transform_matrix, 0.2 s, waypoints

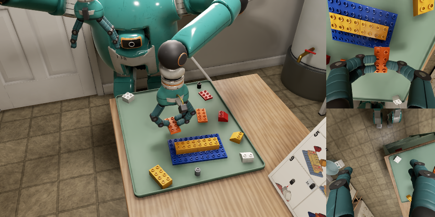R 363 -80 210, 0 0 -100, 0 100 0, 126, tips 0 -75 146, 12 74 147, -12 74 147. L 604 176 66, -1 0 -100, 32 -95 0, 18, tips 0 19 130, 12 -16 130, -12 -16 130. Base. Camera 1236 183 658, -76 -4 -64, -3 100 -3
right matrix: -1.000 0.001 0.001 0.363 0.001 1.000 0.000 -0.080 -0.001 0.000 -1.000 0.210; gripper: 0.126; thumb: 0.000 -0.075 0.146; index: 0.012 0.074 0.147; middle: -0.012 0.074 0.147
left matrix: 0.946 0.323 -0.008 0.604 0.323 -0.946 -0.005 0.176 -0.009 0.002 -1.000 0.066; gripper: 0.018; thumb: 0.000 0.019 0.130; index: 0.012 -0.016 0.130; middle: -0.012 -0.016 0.130
base: 0.000 0.000 0.000

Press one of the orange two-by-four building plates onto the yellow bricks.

right matrix: -1.000 0.001 0.000 0.363 0.001 1.000 0.001 -0.080 0.000 0.001 -1.000 0.210
left matrix: 0.984 0.180 0.003 0.647 0.180 -0.984 0.001 0.195 0.003 -0.001 -1.000 0.058; gripper: 0.004; thumb: 0.000 0.011 0.125; index: 0.012 -0.009 0.127; middle: -0.012 -0.010 0.128
